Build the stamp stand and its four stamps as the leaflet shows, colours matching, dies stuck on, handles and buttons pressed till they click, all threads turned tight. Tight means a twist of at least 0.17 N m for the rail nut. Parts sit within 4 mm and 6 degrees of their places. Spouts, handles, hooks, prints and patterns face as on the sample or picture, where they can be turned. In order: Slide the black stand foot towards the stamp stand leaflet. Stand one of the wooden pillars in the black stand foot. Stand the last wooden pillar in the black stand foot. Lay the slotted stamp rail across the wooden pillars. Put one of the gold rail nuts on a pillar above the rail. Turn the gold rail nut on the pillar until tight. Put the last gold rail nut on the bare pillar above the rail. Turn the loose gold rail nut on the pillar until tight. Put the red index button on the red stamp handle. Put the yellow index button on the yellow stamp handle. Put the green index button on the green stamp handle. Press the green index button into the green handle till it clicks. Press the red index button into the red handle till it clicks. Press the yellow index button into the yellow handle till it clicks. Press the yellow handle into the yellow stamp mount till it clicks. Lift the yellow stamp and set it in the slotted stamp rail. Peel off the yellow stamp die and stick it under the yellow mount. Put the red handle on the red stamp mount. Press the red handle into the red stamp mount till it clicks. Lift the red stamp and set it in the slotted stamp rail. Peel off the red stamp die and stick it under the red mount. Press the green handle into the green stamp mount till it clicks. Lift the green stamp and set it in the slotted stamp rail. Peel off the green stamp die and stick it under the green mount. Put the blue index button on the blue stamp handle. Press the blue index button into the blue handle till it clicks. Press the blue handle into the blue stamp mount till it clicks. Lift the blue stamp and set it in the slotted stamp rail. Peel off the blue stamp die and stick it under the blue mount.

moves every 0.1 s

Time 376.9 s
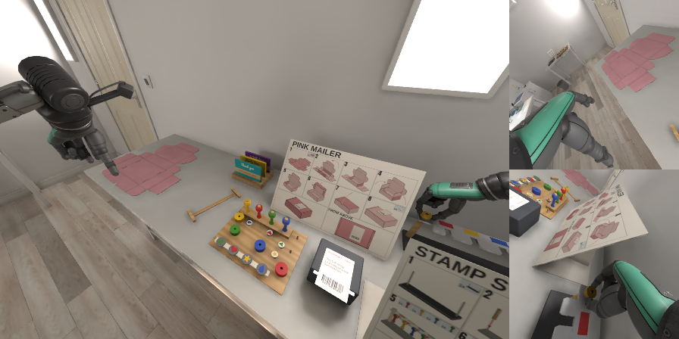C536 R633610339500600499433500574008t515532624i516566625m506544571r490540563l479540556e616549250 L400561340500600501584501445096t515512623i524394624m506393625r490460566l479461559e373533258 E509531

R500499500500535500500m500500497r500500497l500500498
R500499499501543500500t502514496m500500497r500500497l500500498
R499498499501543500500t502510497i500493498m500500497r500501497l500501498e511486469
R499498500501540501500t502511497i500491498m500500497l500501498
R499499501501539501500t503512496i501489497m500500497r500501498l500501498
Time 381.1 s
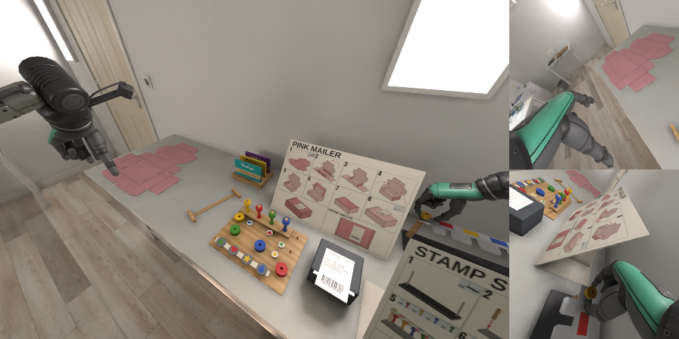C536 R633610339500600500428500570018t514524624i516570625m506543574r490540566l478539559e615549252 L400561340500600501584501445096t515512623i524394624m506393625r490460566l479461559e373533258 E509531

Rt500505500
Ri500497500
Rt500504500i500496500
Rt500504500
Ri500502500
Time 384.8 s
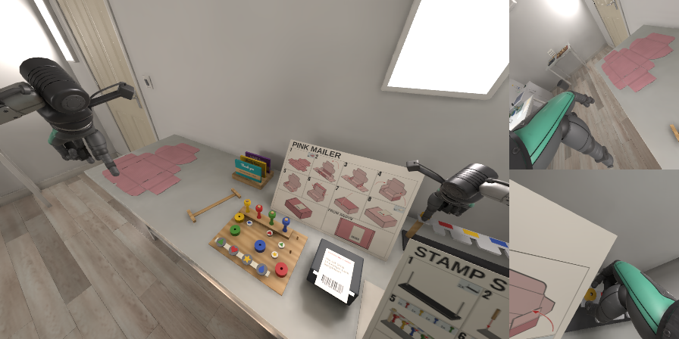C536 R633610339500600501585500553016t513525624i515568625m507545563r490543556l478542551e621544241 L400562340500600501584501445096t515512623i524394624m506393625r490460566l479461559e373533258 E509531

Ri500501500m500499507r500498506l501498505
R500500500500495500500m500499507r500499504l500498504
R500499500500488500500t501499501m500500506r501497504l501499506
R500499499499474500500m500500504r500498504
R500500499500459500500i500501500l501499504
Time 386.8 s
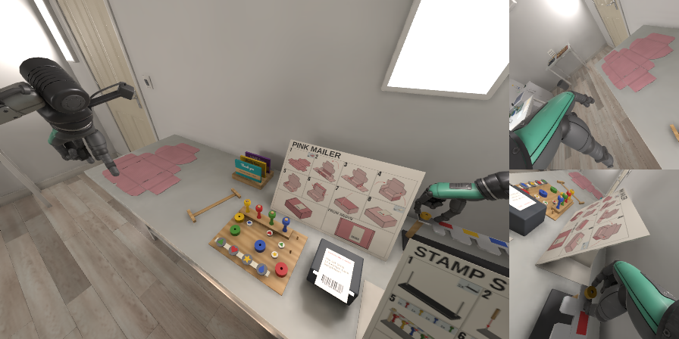C536 R633610339500600500427500569017t515524625i515570625m507543574r490540566l479539560e614550253 L400562340500600501584501445096t515512623i524394624m506393625r490460566l479461559e373533258 E509531

Rt500506500i500496500
Rt500505500i500493500
R500500500t500505500i500498500
Rt500505500
Rt500505498i501493498
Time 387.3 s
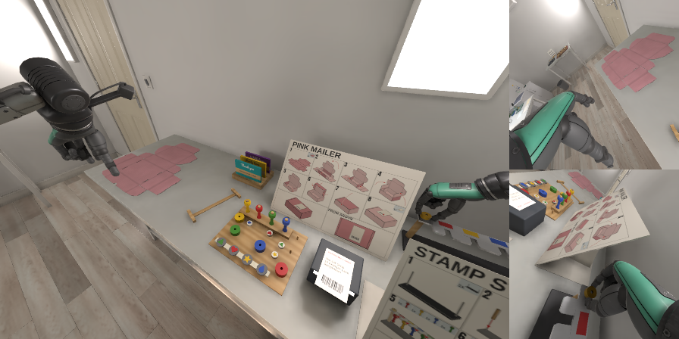C536 R633610339500600499427500569009t515532625i515568626m507543574r490540566l479539560e615550253 L400562340500600501584501445096t515512623i524394624m506393625r490460566l479461559e373533258 E509531

Rt501510496i502486496m500500497r500500498l500500498
Rt501515495i502480494r500500497l501500497
Rt501515495m500500497r500500497
R500499499500502500500i503483495m500500497r500500497l501501497e503496497
R501499499500508500500m500500497r500500497
R501499499500518500500m500500497r500500497l500500498
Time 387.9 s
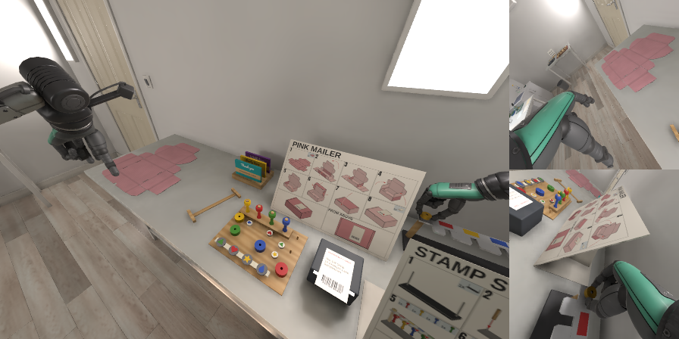C536 R633610339500600499431500572007t515532624i515565626m507543569r490540561l479540555e616549251 L400562340500600500584501445096t515512623i524394624m506393625r490460566l479461559e373533258 E509531

R500499499500533500500m500500497r500500497l500500498
R500499499501543500500
R500498499501544501500t502515495m500500497r500501498l500501498
R500498500501540501500
R500499501501538500500
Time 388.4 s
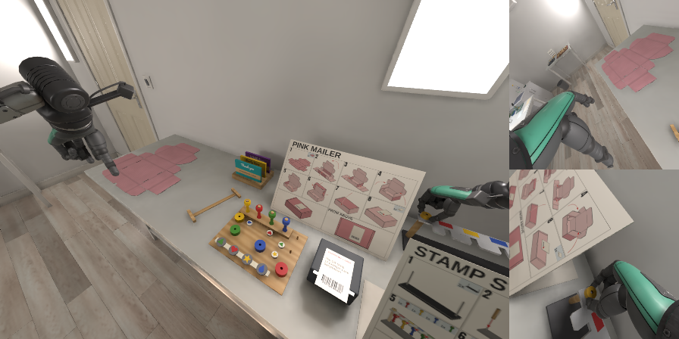C536 R633611339499600499491501600007t514532624i516565626m507543565r490541558l478541552e622545235 L400561340500600501584501445096t515512623i524394624m506393625r490460566l479461559e373533258 E509531

R499498501500538500500t503515495m500501498r500501499l500501498
R499499500500538501500t503514496i501486496e501494500
R500499500500542501500t504515495i501485495
R500499500500546500500t505516495m500501499r499501499
R501499501500542500500
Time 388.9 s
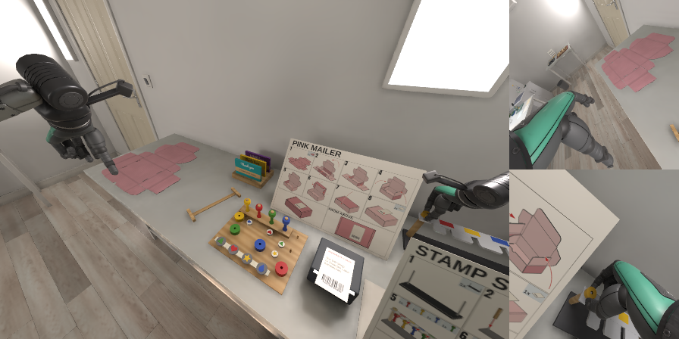C536 R633610338499600500560501580008t515531624i515564625m507545563r490542557l478542551e623542235 L400561340500600501584501445096t515512623i524394624m506393625r490460566l479461559e373533258 E509531

R501499501500533500500t503517495r500501499
R501499501500520500500
R501499501500509500500
hold
hold
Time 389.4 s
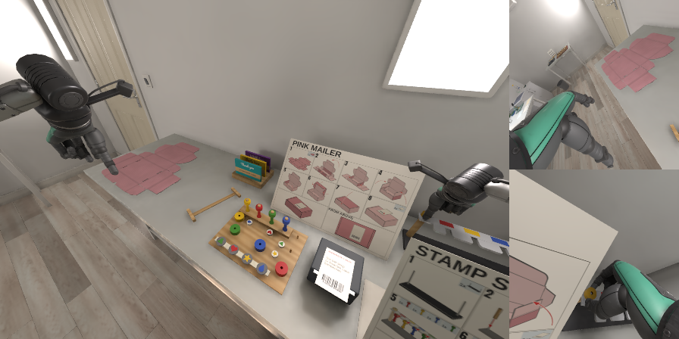C536 R633610339500600500582500557009t514530624i515563625m507545562r490543556l478542550e621543240 L400561340500600501584501445096t515512623i524394624m506393625r490460566l479461559e373533258 E509531

Rt502511497i501491498
Rt500503500i500498500
Rt500499500i500501500
Rt500499500i500501500
Rt500499499i500502499
Rt500499500i500503500
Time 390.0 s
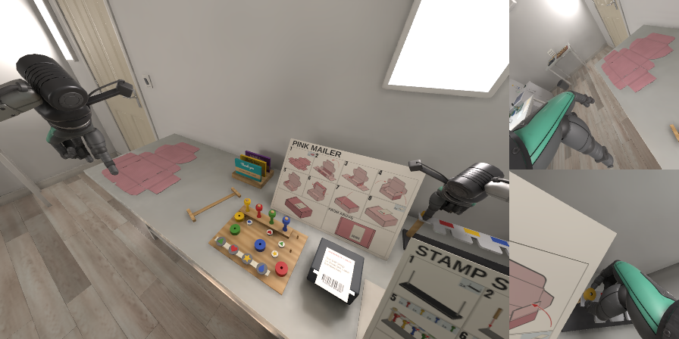C536 R633609339499600500582500557013t514527625i515565625m507545562r490543556l478542550e621543240 L400561340500600501584501445096t515512623i524394624m506393625r490460566l479461559e373533258 E509531

Rt501495499i500505500m500500502r500499502l500499501
Rm500499506r500497503l501498505
Rt501497500r500498506l500499504
Rt501500500m499500506r500499504l501498504
R500500500500498500500t500501500m499500506l500499504
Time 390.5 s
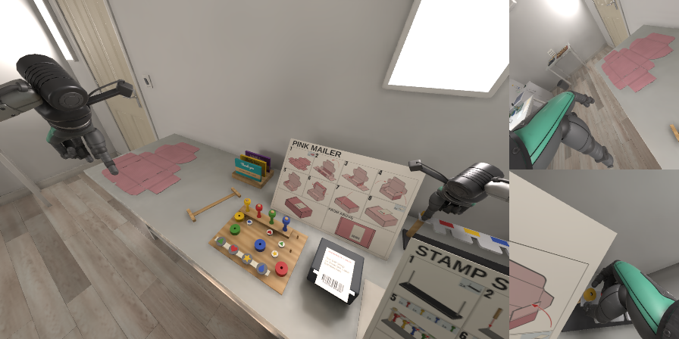C536 R633610339499600500582500557019t515523624i515570625m506544570r490540561l479539556e621543240 L400561340500600501584501445096t515512623i524394624m506393625r490460566l479461559e373533258 E509531

R500500500500492499500t500501500m500499504r500500502l501499504
R500499499500482499500m500499503r500500502l500500503
R500499499500467500500m500500502r500500502
R500499499500457500500r500500502
R501499499501456500500r500500502
